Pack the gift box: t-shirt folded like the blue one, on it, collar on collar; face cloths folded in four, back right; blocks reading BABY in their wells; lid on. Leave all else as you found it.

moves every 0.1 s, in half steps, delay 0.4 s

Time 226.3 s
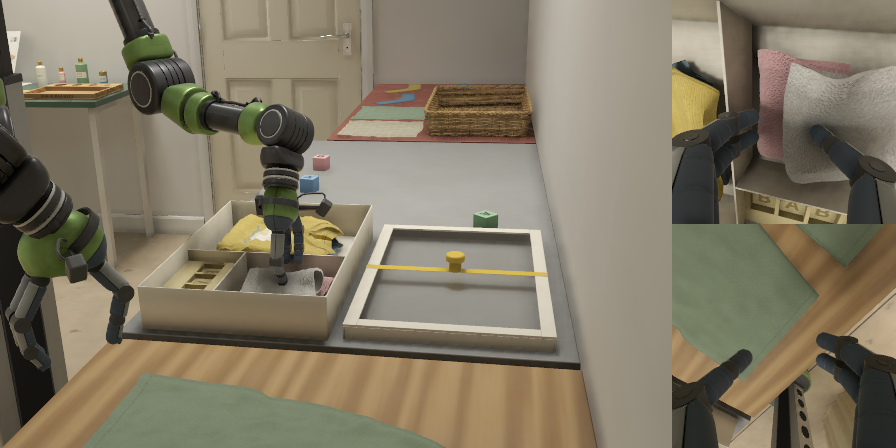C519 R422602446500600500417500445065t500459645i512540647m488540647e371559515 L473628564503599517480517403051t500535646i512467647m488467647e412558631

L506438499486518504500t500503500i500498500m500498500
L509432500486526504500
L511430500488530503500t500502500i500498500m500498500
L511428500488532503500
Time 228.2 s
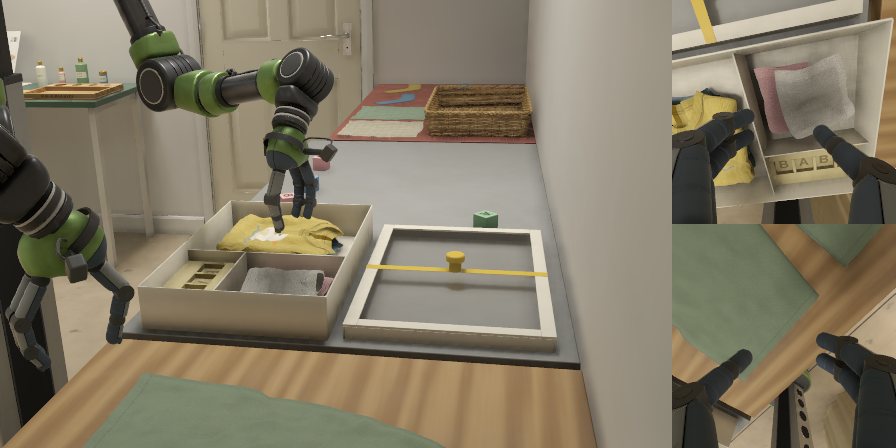C519 R422602446500600500417500445065t500459645i512540647m488540647e371559515 L476605563500600501456501410060t500539646i512462646m488462647e416557632

L516542502528482489500
L509544505516490493500
L504546509
L501546513
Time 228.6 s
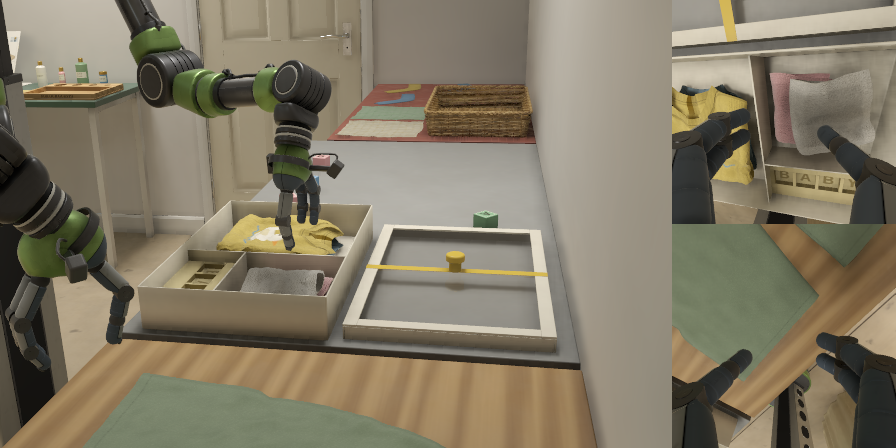C519 R422602446500600500417500445065t500459645i512540647m488540647e371559515 L479611563505598521469521407068t500544646i512458647m488458647e418554626

L501536517
L502524523
L503514525
L502510530
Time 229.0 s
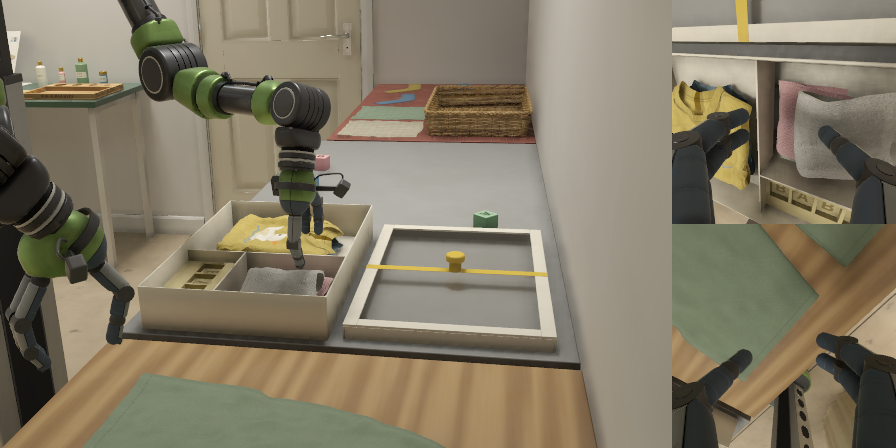C519 R422602446500600500417500445065t500459645i512540647m488540647e371559515 L482617563507594533477534409070t500544646i512457646m488457647e420550621

L502506530
L504506529
L503506527
L503510525
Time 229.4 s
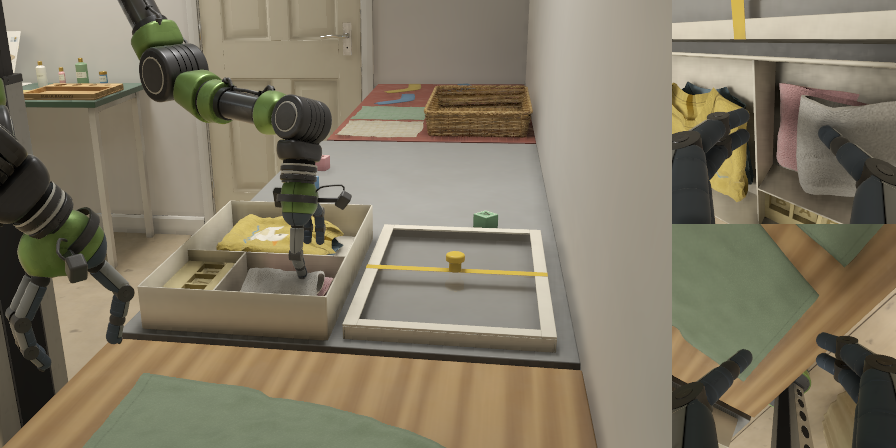C519 R422602446500600500417500445065t500459645i512540647m488540647e371559515 L482623566507594534478534409070t500544646i512457646m488457647e420551622

L502510523
L504510523
L504510523
L504510523
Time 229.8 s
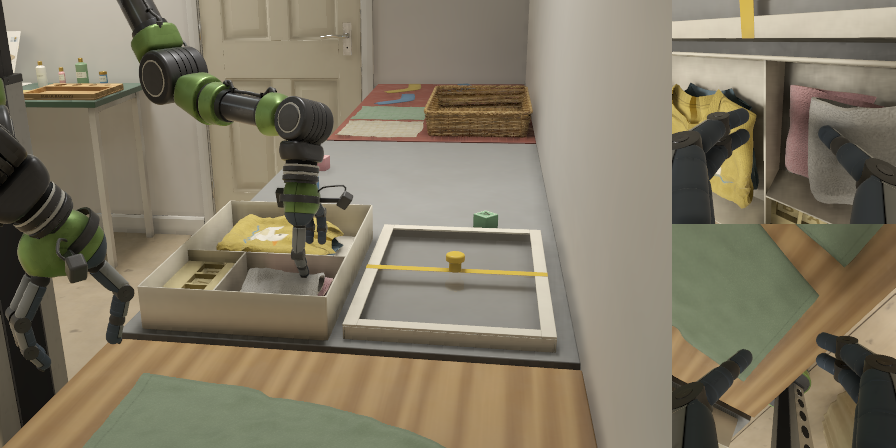C519 R422602446500600500417500445065t500459645i512540647m488540647e371559515 L483624570507594533478534409070t500544646i512457646m488457647e419553625

hold
hold
hold
Lt500499500
